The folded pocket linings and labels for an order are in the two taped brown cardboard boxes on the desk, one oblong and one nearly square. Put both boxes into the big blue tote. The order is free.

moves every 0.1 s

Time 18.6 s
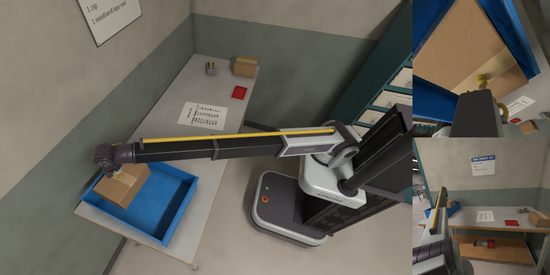C552 R408700348493599509439488578000e436656348

R500535501
R501524500
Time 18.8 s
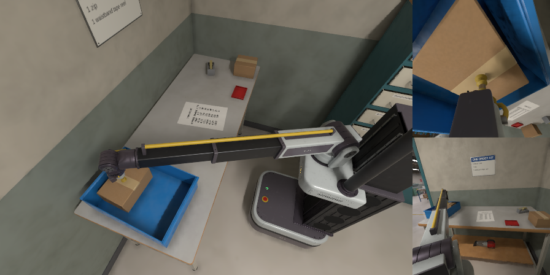C552 R408709348493599509439488578000e436664348

R501515500
R501511500500500500530
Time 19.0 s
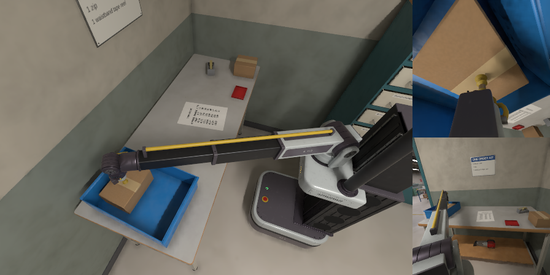C552 R408712348493599509439488578000e436667348

R500505501
hold
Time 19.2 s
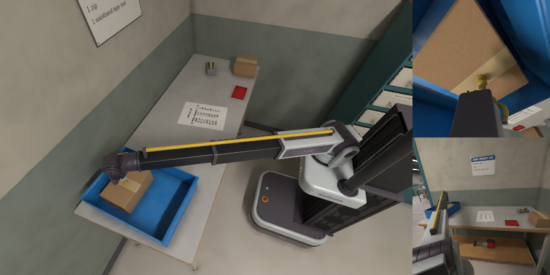C552 R408714348493599509439488578000e436668348

hold
R500502500
